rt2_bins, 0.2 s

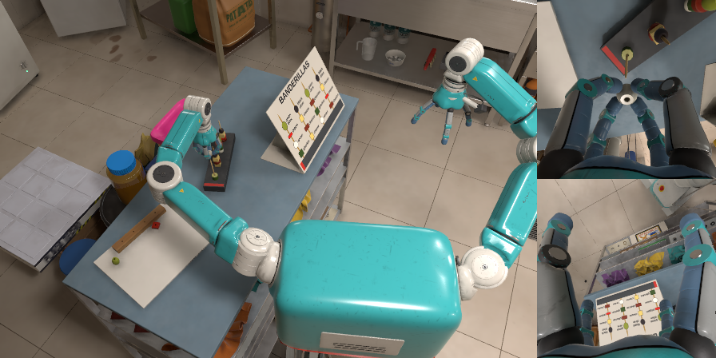R 440 -205 435, 0 0 -100, 0 100 0, 126, tips 0 -73 123, 72 0 123, 0 72 123, -72 0 123. L 502 509 179, 1 -1 -100, 99 15 1, 17, tips 0 16 122, 15 0 122, 0 -15 122, -15 0 122. Base. Camera -491 124 1313, 61 11 -78, 12 -99 -5

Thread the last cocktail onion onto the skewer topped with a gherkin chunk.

0 128 128 128 128 128 128 0 128 128 128 128 128 128 128 128 128 128 128 128 128 129 118 128 128 128 250 128 128 128 128 128 128 128 128 128 128 128 128 128 128 128
